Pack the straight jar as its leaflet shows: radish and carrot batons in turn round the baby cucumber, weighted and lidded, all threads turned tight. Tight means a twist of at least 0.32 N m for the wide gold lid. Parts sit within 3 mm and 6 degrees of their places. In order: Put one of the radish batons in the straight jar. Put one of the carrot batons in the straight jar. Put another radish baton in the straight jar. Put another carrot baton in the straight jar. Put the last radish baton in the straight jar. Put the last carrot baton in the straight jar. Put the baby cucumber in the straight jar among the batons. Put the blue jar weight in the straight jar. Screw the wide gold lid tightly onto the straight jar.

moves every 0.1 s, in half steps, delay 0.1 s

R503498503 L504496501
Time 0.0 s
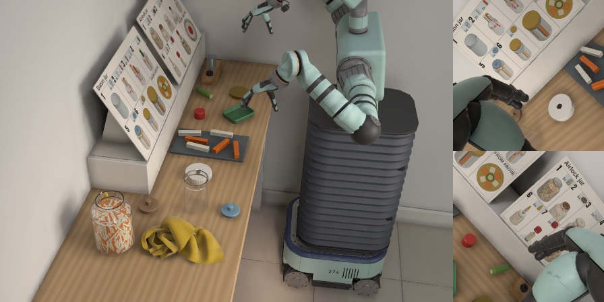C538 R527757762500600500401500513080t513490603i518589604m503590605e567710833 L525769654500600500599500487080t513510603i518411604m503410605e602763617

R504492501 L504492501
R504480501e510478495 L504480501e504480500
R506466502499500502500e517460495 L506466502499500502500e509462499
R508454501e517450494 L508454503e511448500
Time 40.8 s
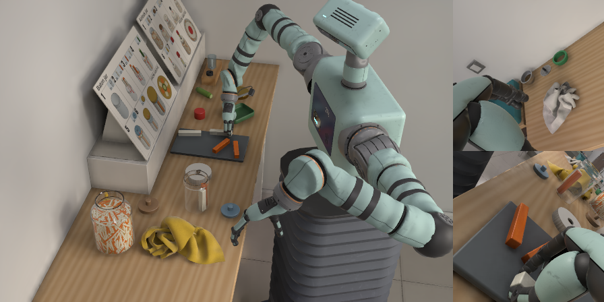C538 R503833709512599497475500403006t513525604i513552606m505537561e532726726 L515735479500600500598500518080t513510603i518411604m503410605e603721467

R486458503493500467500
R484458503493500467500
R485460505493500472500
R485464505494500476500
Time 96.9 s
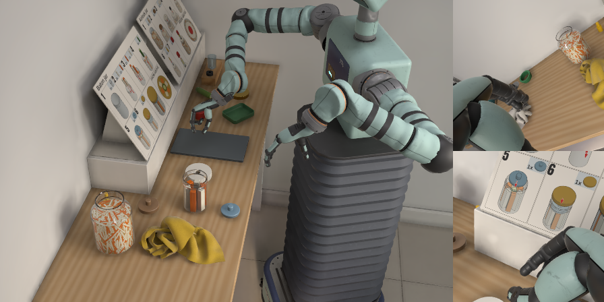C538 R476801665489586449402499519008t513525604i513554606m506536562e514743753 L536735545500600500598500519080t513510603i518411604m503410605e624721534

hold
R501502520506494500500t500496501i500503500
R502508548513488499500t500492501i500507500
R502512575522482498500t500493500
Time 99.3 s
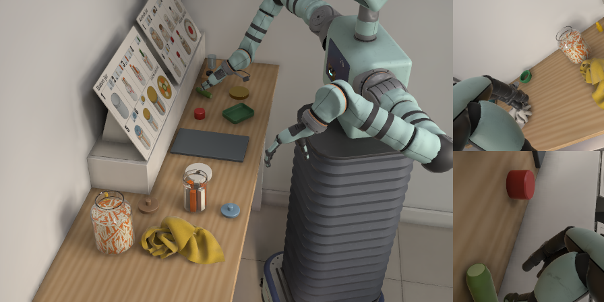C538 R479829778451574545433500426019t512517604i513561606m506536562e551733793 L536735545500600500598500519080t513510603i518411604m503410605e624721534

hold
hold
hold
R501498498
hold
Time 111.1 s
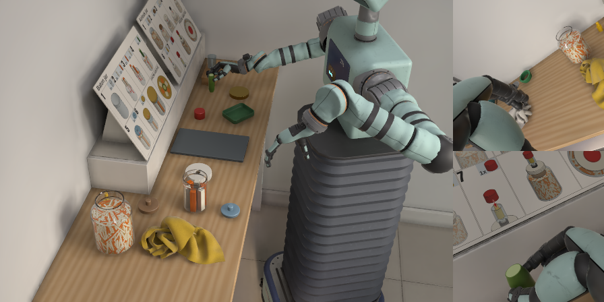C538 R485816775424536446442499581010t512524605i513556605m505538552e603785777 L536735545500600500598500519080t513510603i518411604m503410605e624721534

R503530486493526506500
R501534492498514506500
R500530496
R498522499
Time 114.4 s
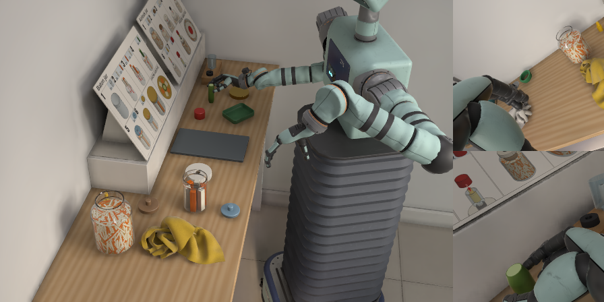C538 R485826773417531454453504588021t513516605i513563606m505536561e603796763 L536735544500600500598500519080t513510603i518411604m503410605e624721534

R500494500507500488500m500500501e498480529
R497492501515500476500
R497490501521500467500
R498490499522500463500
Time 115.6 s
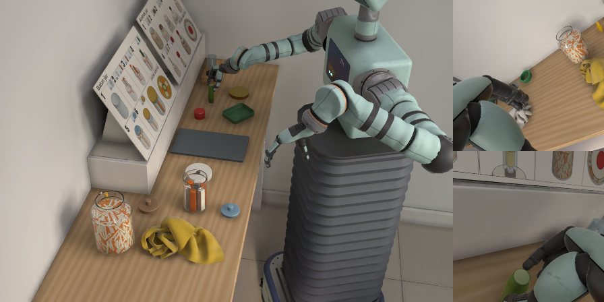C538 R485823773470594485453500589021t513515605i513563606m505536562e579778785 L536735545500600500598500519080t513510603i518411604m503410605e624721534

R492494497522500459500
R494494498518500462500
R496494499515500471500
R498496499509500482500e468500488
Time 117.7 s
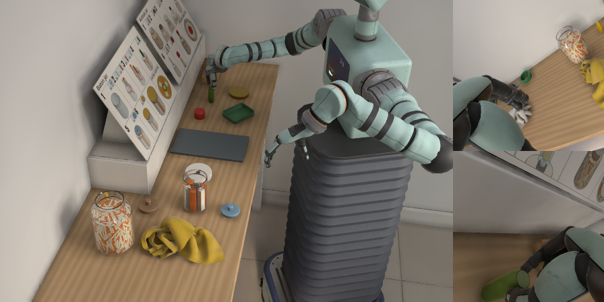C538 R484823773500600500454500589010t513523605i513556606m505536562e565779780 L536735544500600500598500519080t513510603i518411604m503410605e624721534

Rt500502499i500497499
Rt500503499i500497499m500500499
hold
Rm500500498
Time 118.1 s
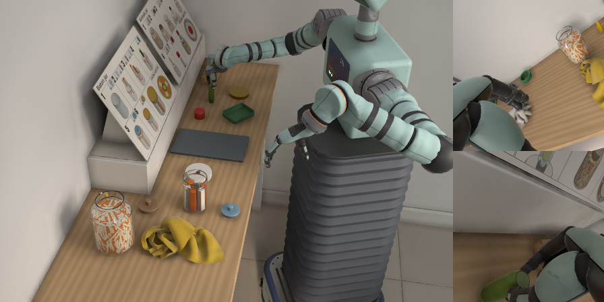C538 R484823773500600500454500589009t513524605i513554606m505537561e565779780 L536735545500600500598500519080t513510603i518411604m503410605e624721534

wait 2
R500488500
R500476500
R501466496500498500500
R500458487500496500500
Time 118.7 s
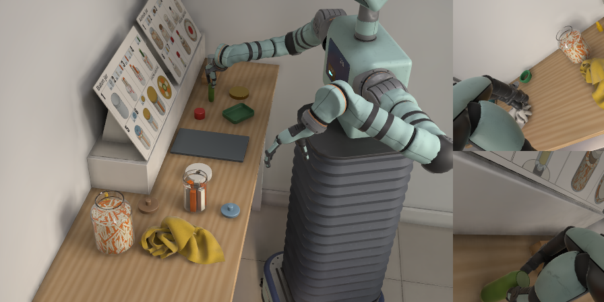C538 R484820772500600500454500589009t513524605i513554606m505537560e564778781 L536735545500600500598500519080t513510603i518411604m503410605e624721534

R500458466500490500500
R496460441500484500500
R493466414500476500500e471510481
R493472391500470500500e464514472
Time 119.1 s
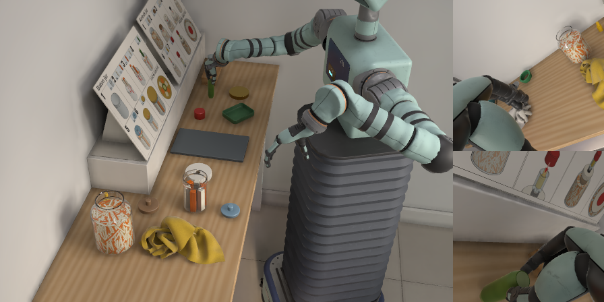C538 R483811762500600500445500584009t513524605i513554606m505537560e560780778 L536735545500600500598500519080t513510603i518411604m503410605e624721534

R492476382500466500500e460518459
R491474379500466500500e454518451
R492476378498466499500e452516446
R492476378498466499500e451514441
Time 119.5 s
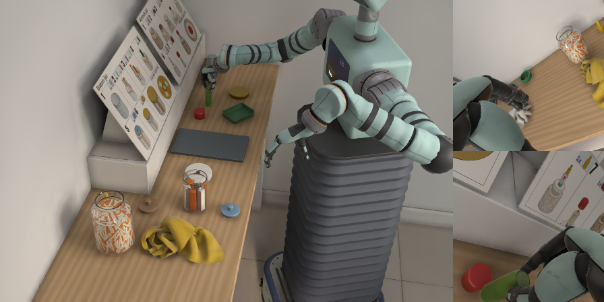C538 R481806736500600501426499567009t513524605i513554606m505537560e551784768 L536735544500600500598500519080t513510603i518411604m503410605e624721534

R492474378498466499500e450510439
R493476380498466499500e451504437
R493476380498464499500e451498435
R493476380498464499500e450492433
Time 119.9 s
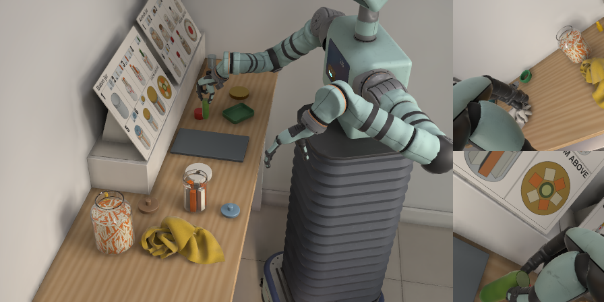C538 R479801708500600501411500545009t513524605i513554606m505537560e539785753 L536735544500600500598500519080t513510603i518411604m503410605e624721534

R494476378498466499500e451486431
R493474380497466501500e451480431
R493474380497466501500e455474432
R493476380498466499500e456470428
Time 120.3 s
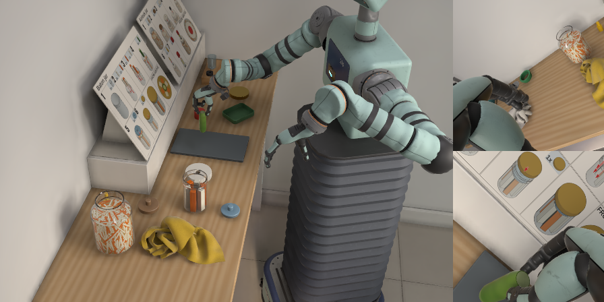C538 R478797681500600501402500520009t513524605i513554606m505537560e529781737 L536735544500600500598500519080t513510603i518411604m503410605e624721534

R491474381498466499500e461464428
R491476381497464501500e464460429
R493474380497464501500e469454427
R492474382497466501500e475452425
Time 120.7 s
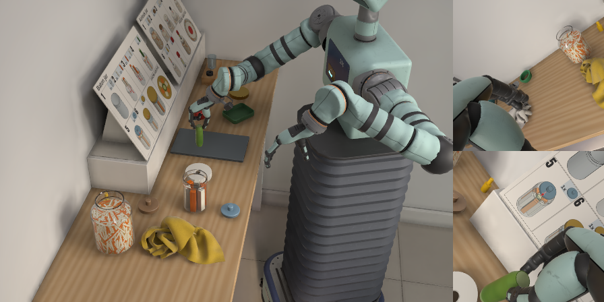C538 R476792653500600502400500493009t513524605i513554606m505537560e521772719 L536735544500600500598500519080t513510603i518411604m503410605e624721534

R492476388496468500500e480452427
R493478399496470500500
R494482423497476501500
R498486448497484501500
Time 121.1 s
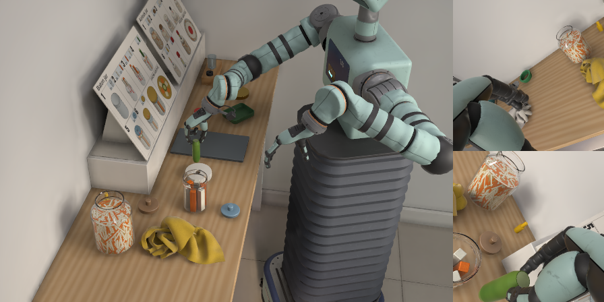C538 R474787629500600502405500470009t513524605i513554606m505537560e518762704 L536735544500600500598500519080t513510603i518411604m503410605e624721534

R498490476
R499496497
hold
hold
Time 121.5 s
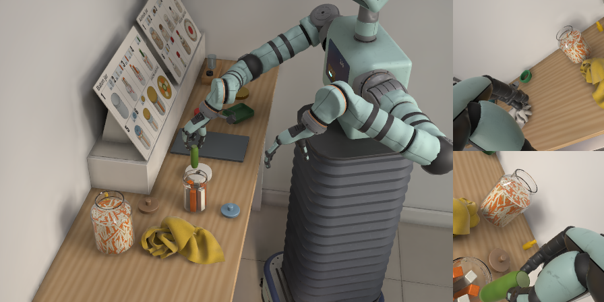C538 R474786624500600501406500466009t513524605i513554606m505537560e518760702 L536735544500600500598500519080t513510603i518411604m503410605e624721534

hold
hold
R504504489500498500500
R505512476499498502500
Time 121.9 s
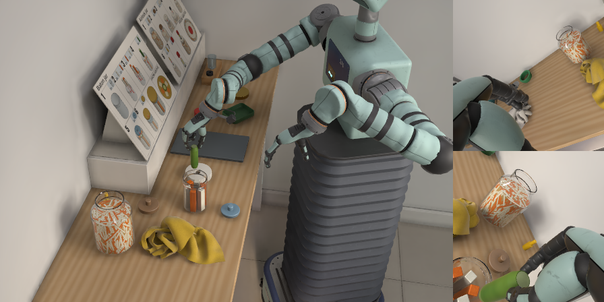C538 R474787623499600500406500466009t513524605i513554606m505537560e518760701 L536735544500600500598500519080t513510603i518411604m503410605e624721534

R506522472
R507532475499498502500
R504538484
R503538497
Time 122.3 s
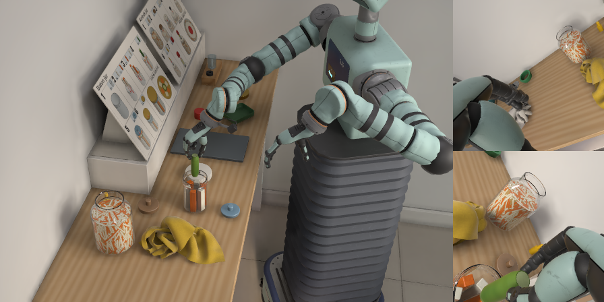C538 R475793617499600501407499464009t513524605i513554606m505537560e520761696 L536735544500600500598500519080t513510603i518411604m503410605e624721534

R501534503
R501532503
R503532503
R503534503
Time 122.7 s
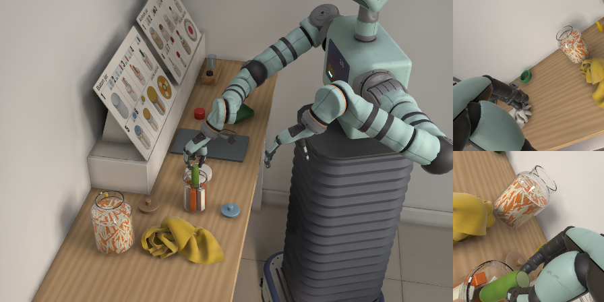C538 R475802617498600500407499464009t513524605i513554606m505537560e522764696 L536735544500600500598500519080t513510603i518411604m503410605e624721534

R501538503
R501542503
R501540503498500499500
R501534503
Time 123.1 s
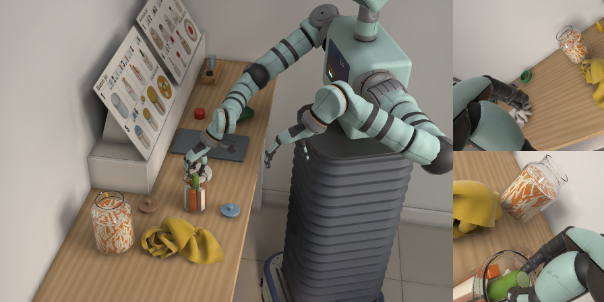C538 R475811617499600500407499464009t513524605i513554606m505537560e524767696 L536735544500600500598500519080t513510603i518411604m503410605e624721534

R501526503499500497500
R501516503
R501506503
hold
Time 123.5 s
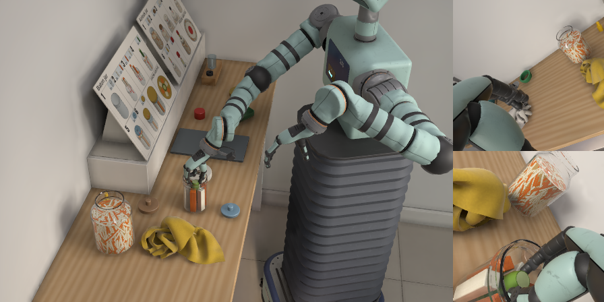C538 R474817617500600500407500464009t513524605i513554606m505537560e525768695 L536735544500600500598500519080t513510603i518411604m503410605e624721534

R503498503
hold
hold
hold
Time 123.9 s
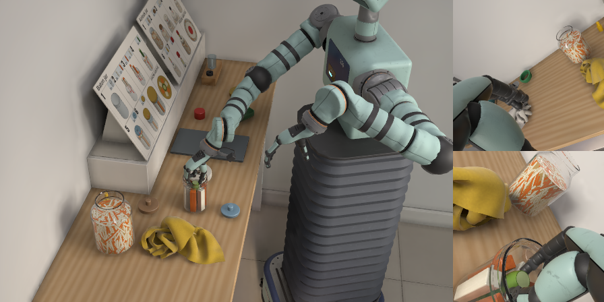C538 R474817617500600500407500464009t513524605i513554606m505537560e525768695 L536735544500600500598500519080t513510603i518411604m503410605e624721534

R500498504t499502499
Rt500501500i500499500
R501498503t500499500i500501500
Rt500499500i500502500
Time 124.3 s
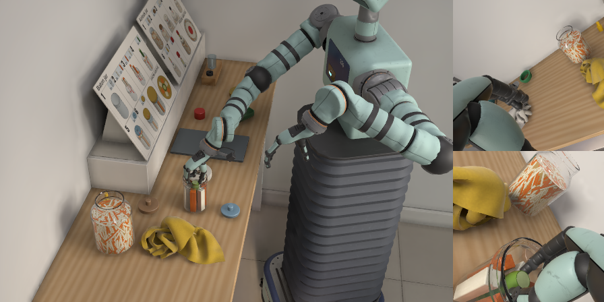C538 R474817617500600500407500464009t513524605i513555606m505537560e525768695 L536735544500600500598500519080t513510603i518411604m503410605e624721534

Rt500498500i500502500
Rt500497500i500503500
R501498503
Rt500497500
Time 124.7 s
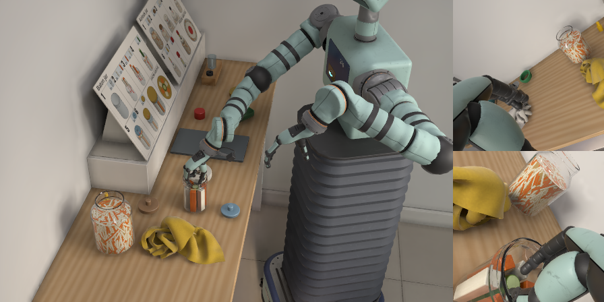C538 R474817617500600500407500464012t513522605i513557606m505537560e525768695 L536735544500600500598500519080t513510603i518411604m503410605e624721534

Ri500502500
Rt500498500
Rt500498500i499502500
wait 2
Lm500501500
Li498500500m500513500
Rt500499501 Li497500500m500540488
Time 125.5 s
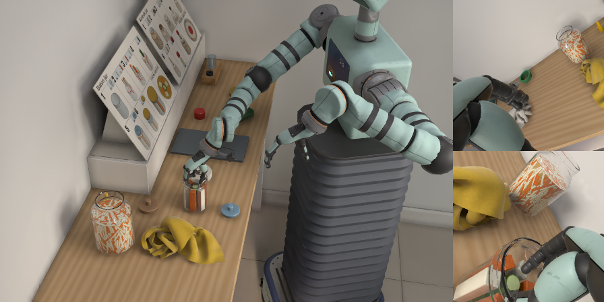C538 R474817617500600500407500464014t513520604i512558606m505536560e525768695 L536735544500600500598500519080t513510603i517411604m503414605e624721534

Li496500500m501547471
Li497500500m502536460
Lm502516469
Li499500500
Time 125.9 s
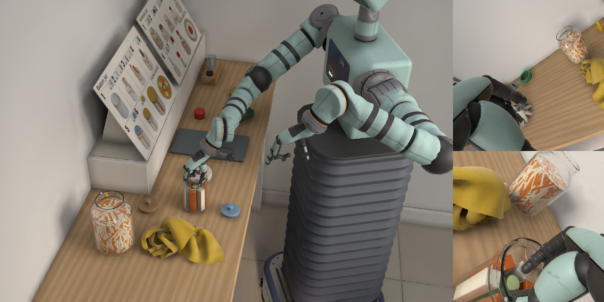C538 R474817617500600500407500464014t513521605i512558606m505536560e525768695 L536735544500600500598500519061t513510603i513411604m505462568e624721534

Rt500498500 Lm500501495
Lm500500498
hold
R501496503e496492499 Lt500495501i500505501
R501488503i500501500 L501494503t500489501i500511501
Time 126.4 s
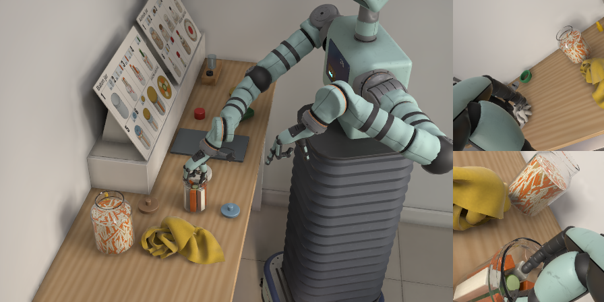C538 R474817617500600500407500464015t513520605i512558606m505536560e525767695 L536735544500600500598500519060t513510603i513411604m505463563e624721534

R501476503 Lt500488501i500511501
R501462503t500502500i500499500m500500501 L503494503t500487500i500512500
R501450503m500500502 L503492503t500488500i500513500
R503444503i500498500 L503494503t500488500i500512500
